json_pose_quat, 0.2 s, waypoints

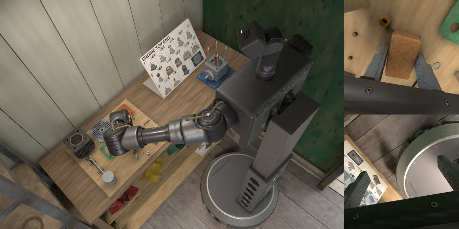R 107 -323 538, 0 0 -100, -97 26 0, 110. L 474 441 879, 0 0 -100, 97 26 0, 44. Base. Camera -280 655 2332, 44 -29 -85, -67 -74 -9
{"right": {"position": [0.107, -0.323, 0.538], "rotation": [0.001, 0.609, -0.793, 0.000], "gripper": 0.110}, "left": {"position": [0.474, 0.441, 0.879], "rotation": [0.000, -0.608, -0.794, 0.001], "gripper": 0.044}, "base": [0.000, 0.000, 0.000]}

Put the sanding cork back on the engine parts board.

{"left": {"position": [0.474, 0.442, 0.879], "gripper": 0.053}}
